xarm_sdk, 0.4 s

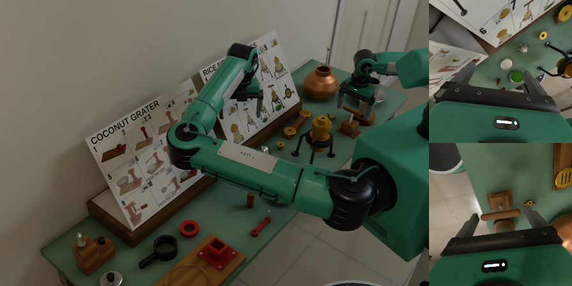R 528 -329 97, 0 0 -100, 97 23 1, 104. L 604 152 231, 0 0 -100, -51 -86 0, 110. Base. Camera -373 916 1111, 64 -44 -63, -56 -83 0
right.set_servo_cartesian([527.5, -329.1, 97.0, 179.7, -0.1, 103.5])
right.set_gripper_position(806)
left.set_servo_cartesian([603.9, 152.2, 231.1, -179.9, -0.2, -31.0])
left.set_gripper_position(850)
base.move(0.0, 0.0, 0.0)

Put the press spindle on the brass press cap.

right.set_servo_cartesian([527.3, -329.5, 95.3, 179.7, -0.2, 103.0])
right.set_gripper_position(575)
left.set_servo_cartesian([603.6, 152.1, 231.5, -180.0, -0.3, -31.0])
base.move(0.0, 0.1, 0.0)
